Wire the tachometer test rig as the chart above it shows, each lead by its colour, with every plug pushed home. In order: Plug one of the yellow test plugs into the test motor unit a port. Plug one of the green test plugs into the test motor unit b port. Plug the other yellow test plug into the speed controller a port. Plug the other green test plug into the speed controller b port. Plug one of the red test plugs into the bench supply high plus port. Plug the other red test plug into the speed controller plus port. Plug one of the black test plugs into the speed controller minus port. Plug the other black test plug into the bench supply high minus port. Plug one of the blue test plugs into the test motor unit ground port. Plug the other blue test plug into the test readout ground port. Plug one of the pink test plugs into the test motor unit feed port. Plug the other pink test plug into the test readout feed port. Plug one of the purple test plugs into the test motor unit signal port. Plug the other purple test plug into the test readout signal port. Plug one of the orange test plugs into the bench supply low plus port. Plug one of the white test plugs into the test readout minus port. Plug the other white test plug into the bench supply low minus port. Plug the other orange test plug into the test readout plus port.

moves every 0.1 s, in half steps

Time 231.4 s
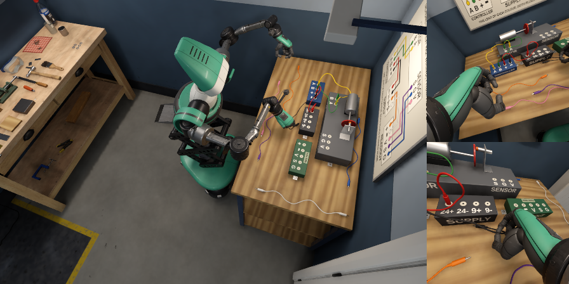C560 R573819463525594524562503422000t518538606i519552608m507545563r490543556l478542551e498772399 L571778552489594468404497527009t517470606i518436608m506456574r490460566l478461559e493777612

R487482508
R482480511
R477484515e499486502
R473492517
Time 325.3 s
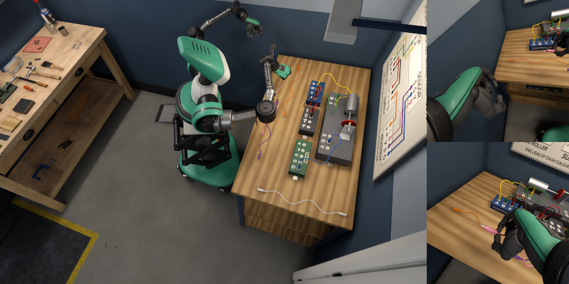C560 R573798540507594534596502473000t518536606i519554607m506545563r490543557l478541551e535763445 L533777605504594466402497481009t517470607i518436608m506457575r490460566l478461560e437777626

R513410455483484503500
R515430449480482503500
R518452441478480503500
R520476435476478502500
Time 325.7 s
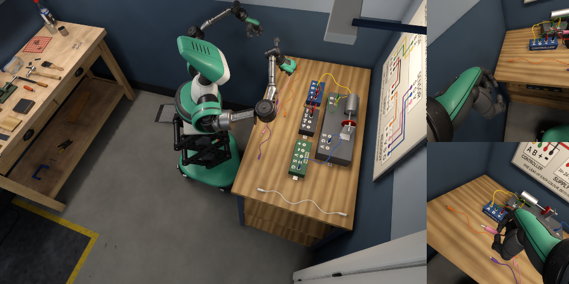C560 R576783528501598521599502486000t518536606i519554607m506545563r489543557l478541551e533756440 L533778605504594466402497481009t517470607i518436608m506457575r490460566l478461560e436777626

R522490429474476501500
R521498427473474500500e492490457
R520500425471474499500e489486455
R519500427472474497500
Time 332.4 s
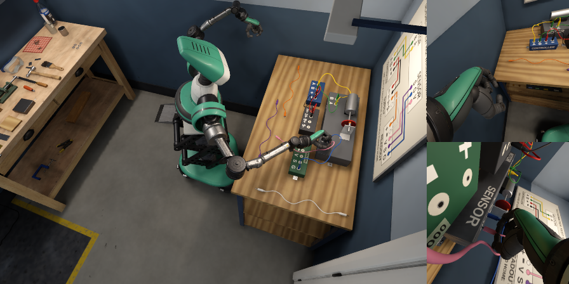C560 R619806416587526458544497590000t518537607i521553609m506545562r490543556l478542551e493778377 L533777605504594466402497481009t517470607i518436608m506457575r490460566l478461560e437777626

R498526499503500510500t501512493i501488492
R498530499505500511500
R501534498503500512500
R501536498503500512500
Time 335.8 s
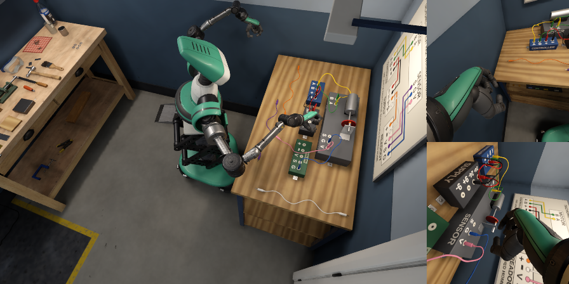C560 R600786433570562464547499588009t517530606i518565608m506544575r490540566l479539560e492768377 L533777605504594466402497481009t517470607i518436608m506457575r490460566l478461560e437777626

R479440542516504532500
R481448536514504525500
R486460527510502520500
R492478514
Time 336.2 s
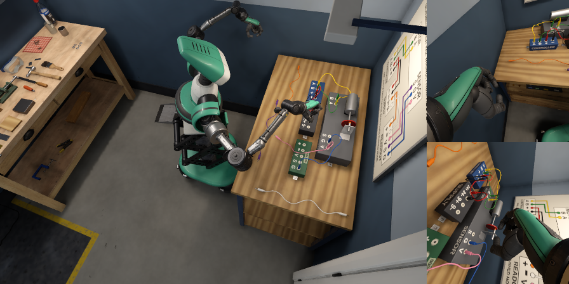C560 R596776440557576468549500587009t517530606i518565608m506544575r490540566l479539560e499763381 L533778605504594466402497481009t517470607i518436608m506457575r490460566l478461560e437777626

hold
hold
hold
hold
B499498495
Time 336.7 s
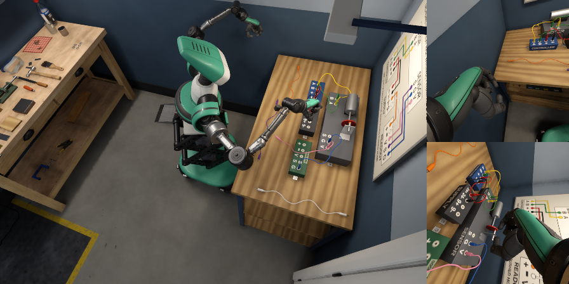C560 R595774441555578469549500587009t517530606i518565608m506544575r490540566l479539560e499762381 L533777605504594466402497481009t517470607i518436608m506457575r490460566l478461560e437777626

B497493482
B494486463
B492480448
B490476441
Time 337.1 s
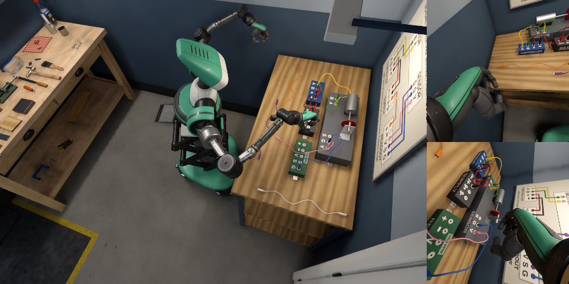C560 R586774417551578463559500581009t517530606i518565608m506544575r490540566l479539560e487762371 L543778587500594466400497492009t517470607i518436608m506457575r490460566l478461560e447777620

B491477443
B492481452
R500498507 B495488469
hold
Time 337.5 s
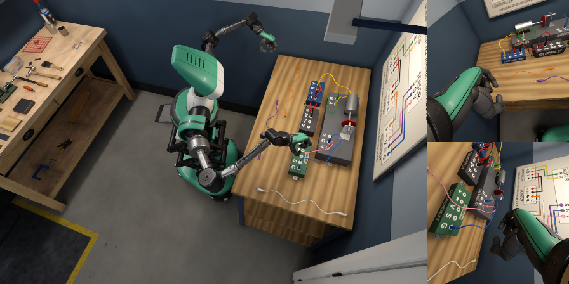C560 R573775391546578458568499573009t517530606i518565608m506544575r490540566l479539560e466762357 L550777565496594467400497504009t517470607i518436608m506457575r490460566l478461560e461777609

hold
hold
hold
hold
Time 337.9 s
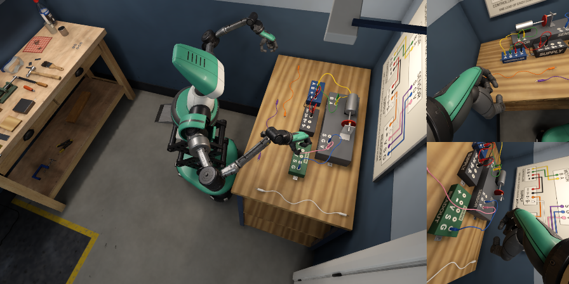C560 R574775393546578457568500573009t517530606i518565608m506544575r490540566l479539560e466762358 L551778567496594466400497504009t517470607i518436608m506457575r490460566l478461560e461777609

hold
hold
hold
hold
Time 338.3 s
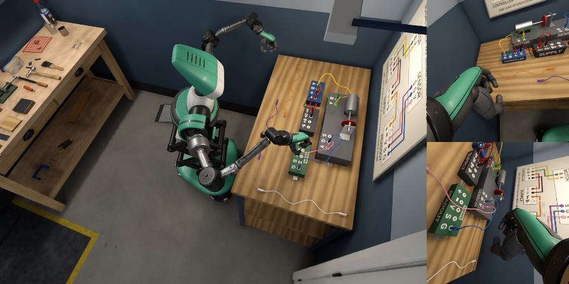C560 R573775393546578457568500573009t517530606i518565608m506544575r490540566l479539560e466762357 L551778567496594466400497504009t517470607i518436608m506457575r490460566l478461560e461777609

hold
R497512510505500506500
R493526522512502514500
R493540537517504520500
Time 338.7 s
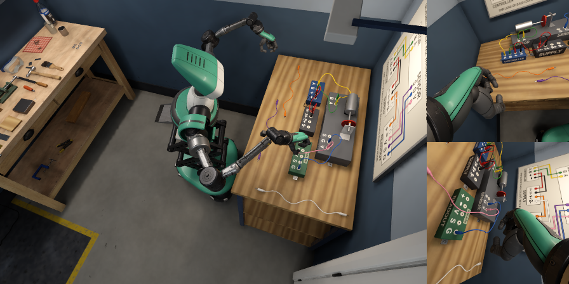C560 R572778396541583462569500573009t517530606i518565608m506544575r490540566l479539560e467762358 L551777567496594466400497504009t517470607i518436608m506457575r490460566l478461560e461777609

R491550546522504524500
R490556547524504528500
R490556547526504529500
R489556549527504527500
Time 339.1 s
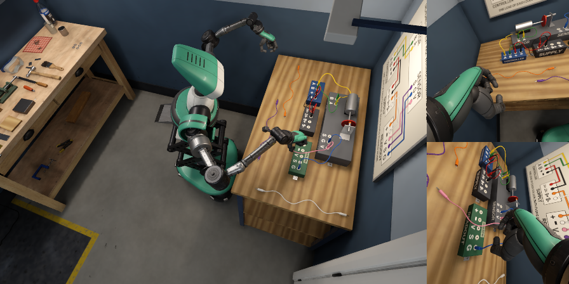C560 R570791407522595477571501571009t517530606i518565608m506544575r490540566l479539560e472763359 L551777567496594466400497504009t517470607i518436608m506457575r490460566l478461560e461777609

R488556551527504527500
R488556551527504527500
R489556549527504527500e523510509
R491556550527506527500e523512509
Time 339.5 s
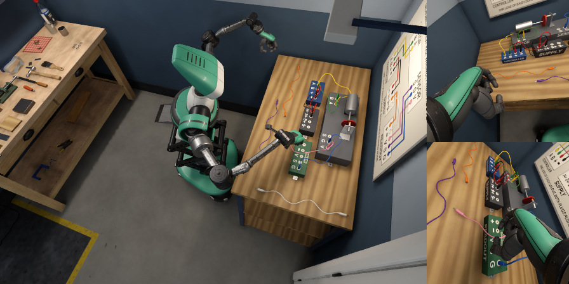C560 R566803418502600495573502569009t517530606i518565608m506544575r490540566l479539560e476766361 L551778567496594466400497504009t517470607i518436608m506457575r490460566l478461560e461777609

R491556550528506526500e523518509
R489558549530504527500e519520509
R490556547528504526500e520526510
R490556545525504523500e520528510
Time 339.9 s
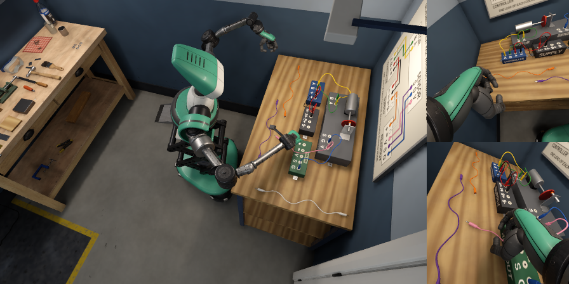C560 R564813428485598513574502567009t517530606i518565608m506544575r490540566l479539560e481770363 L551777567496594466400497504009t517470607i518436608m506457575r490460566l478461560e461777609

R492558539522506521500e512530507
R496546526518504513500e511522505
R497536515510502507500
R496522505
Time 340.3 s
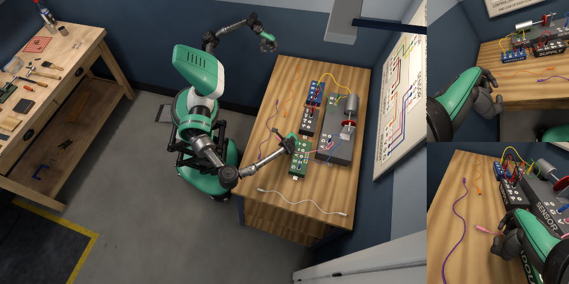C560 R562825435475593526576503565009t517530606i518565608m506544575r490540566l479539560e484775364 L551778567496594466400497504009t517470607i518436608m506457575r490460566l478461560e462778609

R499504502
hold
hold
hold
R497504510502500501500
